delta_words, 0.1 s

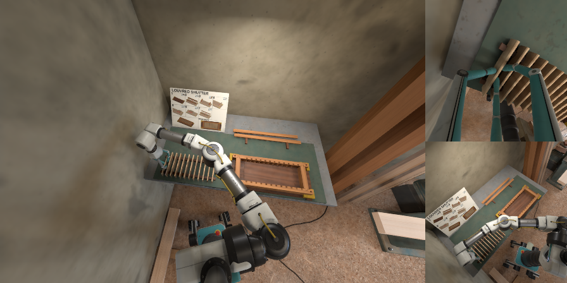R -319 950 388, 8 100 -1, 99 -8 -14, 19, tips 0 -6 199, 17 11 200, -18 11 200. Base. Camera 998, 0 86 50, 100 0 0

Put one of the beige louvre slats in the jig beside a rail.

R right 0 close 4t500514495i500494499m502493498 B500500500
